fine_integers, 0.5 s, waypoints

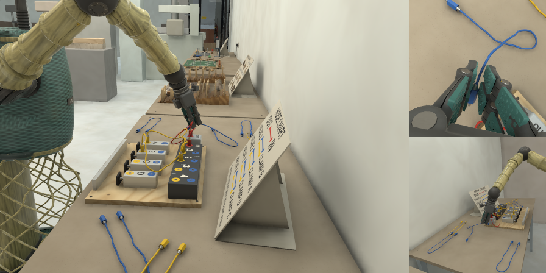R 722 -6 90, 35 19 -92, 49 -87 0, 13. Base. Camera 748 -1374 501, 1 94 -33, 100 -1 3
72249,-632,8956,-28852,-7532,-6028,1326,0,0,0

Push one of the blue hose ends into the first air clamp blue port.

66200,-7818,8842,-23662,-14216,-6911,711,-1,-1,-3
